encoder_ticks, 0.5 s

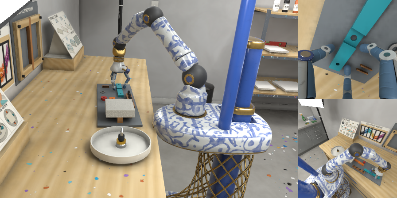R joints 37 42 -15 89 13 51 -63, 413 -378 889, 0 1 -100, 99 12 0, 61, tips 0 -39 147, 34 19 147, -33 19 147. Torso joints 530. Base. Camera 357 1231 1475, -8 -92 -38, -100 5 8
2472,2522,1883,3065,2196,2627,1328,61,0,-39,147,34,19,147,-33,19,147,530,0,0,2048

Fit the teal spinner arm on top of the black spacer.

2472,2525,1884,3066,2197,2622,1328,41,0,-27,147,22,13,147,-23,13,146,530,0,0,2048
